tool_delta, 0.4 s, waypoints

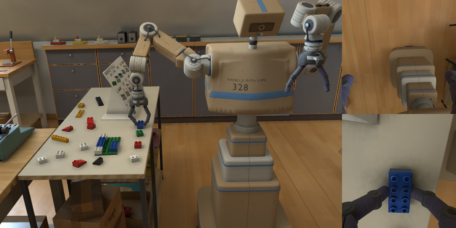R -176 644 1478, 0 100 0, 100 0 3, 26, tips 0 -20 146, 0 22 146. L 505 374 1139, 0 100 0, -100 0 2, 126, tips 0 75 146, 0 -74 147. Base. Camera 666, -1 38 93, 100 3 0

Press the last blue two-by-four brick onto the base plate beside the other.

R483490484500500500484t500523490i500465483 L500500500
